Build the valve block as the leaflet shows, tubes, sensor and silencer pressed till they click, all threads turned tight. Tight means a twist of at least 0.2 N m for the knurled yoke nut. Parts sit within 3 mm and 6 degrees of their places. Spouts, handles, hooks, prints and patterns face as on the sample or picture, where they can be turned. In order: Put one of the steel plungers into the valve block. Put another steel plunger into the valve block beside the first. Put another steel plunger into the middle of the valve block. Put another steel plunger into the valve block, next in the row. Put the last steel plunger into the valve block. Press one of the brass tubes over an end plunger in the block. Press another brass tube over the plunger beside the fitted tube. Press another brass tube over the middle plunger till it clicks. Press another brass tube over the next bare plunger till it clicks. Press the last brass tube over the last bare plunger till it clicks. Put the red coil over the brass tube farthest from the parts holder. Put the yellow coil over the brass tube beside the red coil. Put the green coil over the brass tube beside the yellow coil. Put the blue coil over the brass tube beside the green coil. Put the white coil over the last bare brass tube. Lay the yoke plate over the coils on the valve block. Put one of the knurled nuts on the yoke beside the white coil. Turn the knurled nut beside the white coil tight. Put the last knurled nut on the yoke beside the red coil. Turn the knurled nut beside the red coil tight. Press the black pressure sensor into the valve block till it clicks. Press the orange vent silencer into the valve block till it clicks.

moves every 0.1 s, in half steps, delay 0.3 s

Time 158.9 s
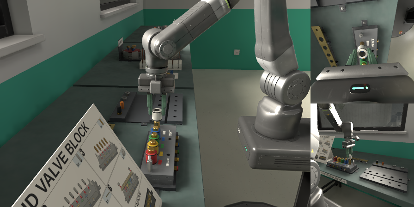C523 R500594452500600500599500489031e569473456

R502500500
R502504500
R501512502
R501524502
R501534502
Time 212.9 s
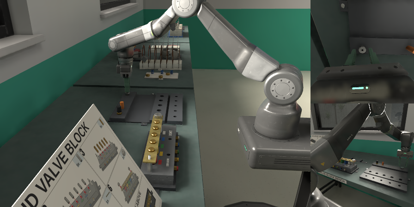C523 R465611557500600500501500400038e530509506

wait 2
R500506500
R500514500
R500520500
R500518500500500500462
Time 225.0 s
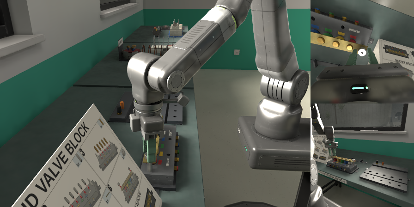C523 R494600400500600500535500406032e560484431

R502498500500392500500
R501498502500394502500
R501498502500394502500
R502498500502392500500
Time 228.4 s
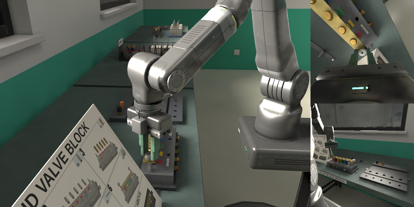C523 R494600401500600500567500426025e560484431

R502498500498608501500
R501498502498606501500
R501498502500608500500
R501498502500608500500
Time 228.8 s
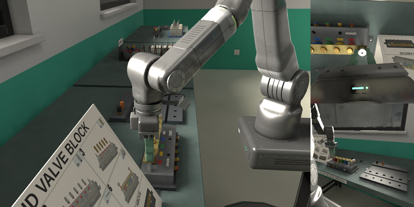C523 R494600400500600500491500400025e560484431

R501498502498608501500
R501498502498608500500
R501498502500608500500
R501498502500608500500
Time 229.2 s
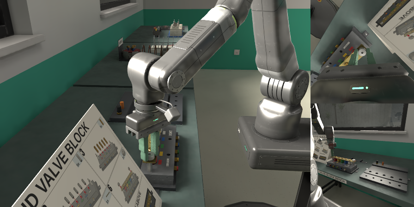C523 R494600400500600500427500431025e560484431

R501498502500600500510
R501498502500564500507
R501498502500526500500
R501498502500508500500
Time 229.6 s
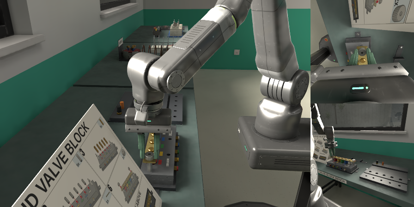C523 R494600400500600500401500517025e560484431

hold
hold
hold
hold
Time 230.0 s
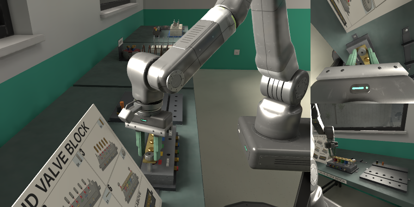C523 R494600401500600500411500546035e560484431

R502498500500454502500
R502498500500408502500
R502498500500394500500
R501498502500392500500
R501500502500392500500
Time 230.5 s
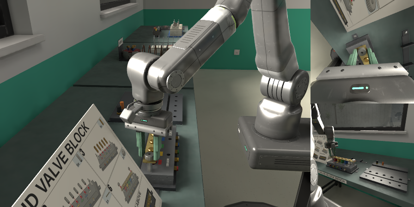C523 R494600401500600500406500533032e560484431

R501498502502392500500
R502498500502392500500
R504498501500392500500
R501498502500394500500
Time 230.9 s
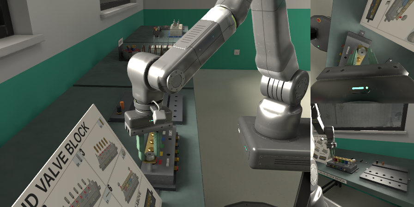C523 R494600401500600500407500462032e560484431

R501498502500394500500
R501498502500392500500
R501498502500392500500
R502498500500392500500
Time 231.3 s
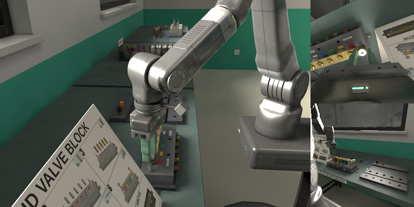C523 R494600400500600500474500403032e561484431

R502500500500392500500
R501500502500392500500
R501498502500394500500
R502498500500394502500
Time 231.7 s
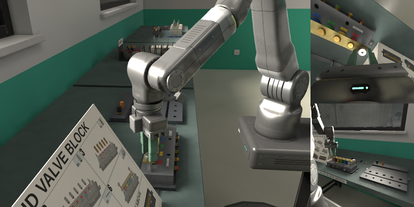C523 R494600401500600500545500411032e560484431

R502498500500392502500
R503498503502392500500
R501498502502392500500
R502498500500392500500
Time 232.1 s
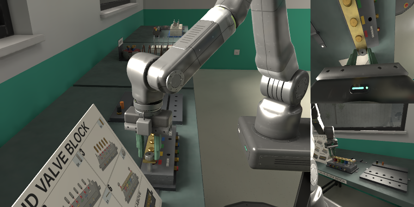C523 R494600400500600500598500482032e560484431

R501498502500392500500
R501498502500394500500
R501498502500394500500
R502498500500392500500
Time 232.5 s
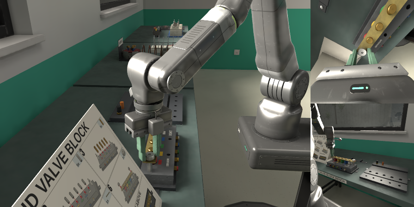C523 R494600400500600500580500561032e560484431

R502498500500398500468
R501498502500434502500
R501498502500474502500
R501498502500494500500
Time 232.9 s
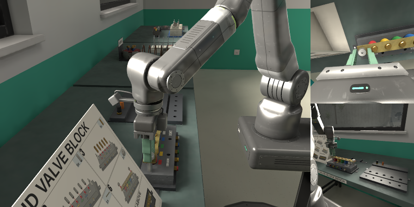C523 R494600401500600500510500600032e560484431

hold
hold
R501498502500546500500
R501498502500592500500
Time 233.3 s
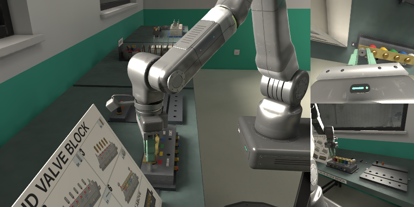C523 R494600400500600500479500598025e560484431

R502498500498606500500
R502498500498606500500
R502498500498608500500
R502498500500608500500
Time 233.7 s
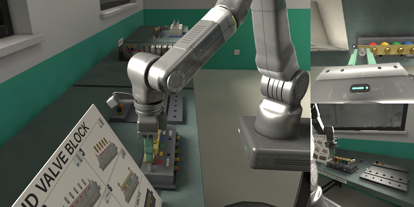C523 R494600401500600500513500599025e560484431

R502498500500608500500
R502498500500608502500
R502498500500608502500
R502498500498608501500
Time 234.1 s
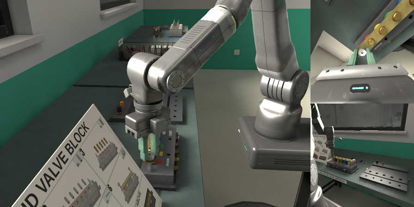C523 R494600401500600500575500566025e560484431

R502498500498608501500
R502498500498608500500
R500498500500606500500
R500498500500606500500
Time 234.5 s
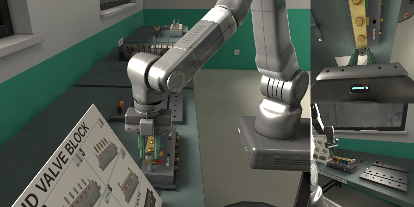C523 R494600401500600500598500479025e560484431

R500498500498608501500
R500498500498608501500
R500498502500608502500
R500498502500608500500
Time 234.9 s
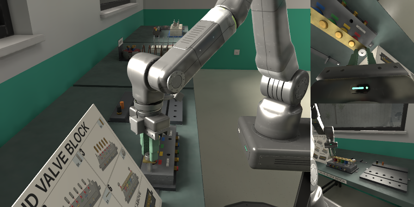C523 R494600401500600501551500414025e560484431

R500498502498608500500
R500498502500608502500
R500498502500608502500
R501498502500608502500
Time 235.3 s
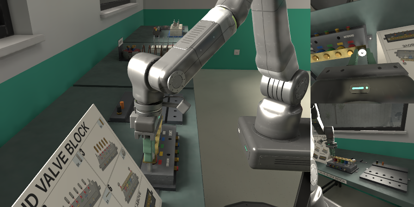C523 R494600400500600500471500404025e560484431

R501498502498608501500
R501498502498608501500
R501498502500608500500
R501498502500600500510
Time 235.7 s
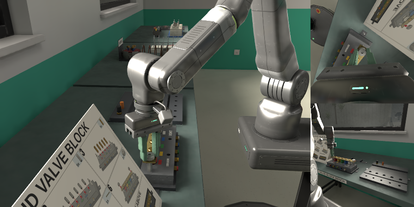C523 R494600400500600501410500457025e560484431

R501498502500564500507
R501498502500526500500
R501498502500508500500
hold
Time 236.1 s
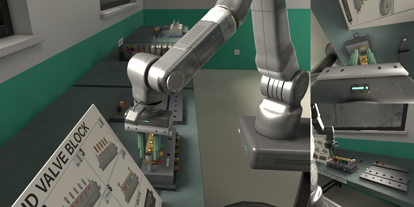C523 R494600400500600500406500535025e560484431

hold
R502500500500454500500
R502500500500408500500
R502498500500392502500
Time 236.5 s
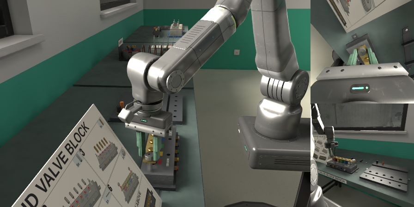C523 R494600401500600500411500546032e560484431

R501498502500392502500
R503498503500392500500
R501498502500392500500
R502498500500394500500
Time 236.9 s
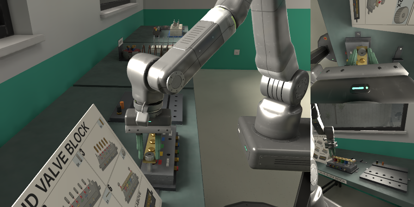C523 R494600400500600500400500493032e560484431

R502498500502394500500
R501498502502392500500
R501498502500392500500
R501498502500392500500
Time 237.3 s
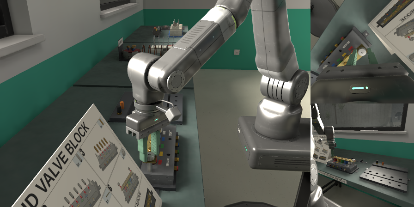C523 R494600401500600500438500422032e560484431

R502498500500392500500
R502498500500392500500
R501498502500392500500
R501498502500394500500
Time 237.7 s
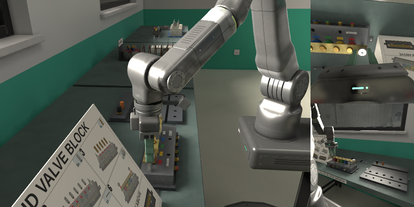C523 R494600401500600500516500401032e560484431

R501498502500394500500
R502500500500392500500
R502500500500392502500
R501498502500392502500
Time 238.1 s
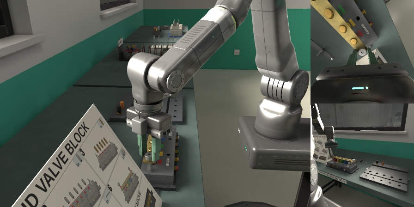C523 R494600401500600500583500444032e560484431

R503496503502392500500
R502498500502392500500
R502500500500392500500
R501498502500394500500
